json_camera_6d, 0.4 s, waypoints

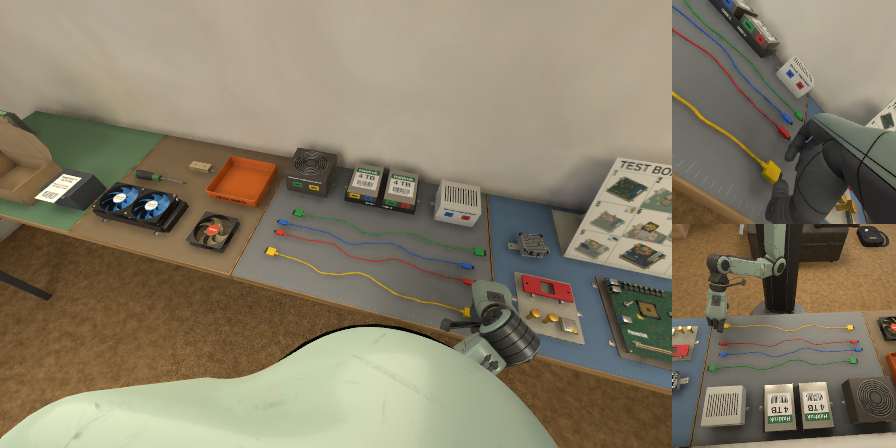R 367 231 727, 21 60 77, 33 -79 53, 18, tips 23 30 128, 23 82 131, 8 52 90, -13 48 80. Base. Head 23 54. Camera 743, 0 -59 -81
{"arm": {"position": [0.367, 0.231, 0.727], "rotation": [-0.922, -0.142, 0.359, 0.326, -0.786, 0.526], "gripper": 0.018, "thumb": [0.023, 0.030, 0.128], "index": [0.023, 0.082, 0.131], "middle": [0.008, 0.052, 0.090], "ring": [-0.013, 0.048, 0.080]}, "base": [0.000, 0.000, 0.000], "head": [0.397, 0.936]}

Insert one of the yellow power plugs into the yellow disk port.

{"arm": {"position": [0.353, 0.238, 0.745], "rotation": [-0.922, -0.142, 0.359, 0.326, -0.786, 0.526], "gripper": 0.019, "thumb": [0.023, 0.030, 0.128], "index": [0.023, 0.083, 0.131], "middle": [0.008, 0.052, 0.089], "ring": [-0.013, 0.048, 0.079]}, "base": [0.000, 0.000, 0.000], "head": [0.397, 0.936]}
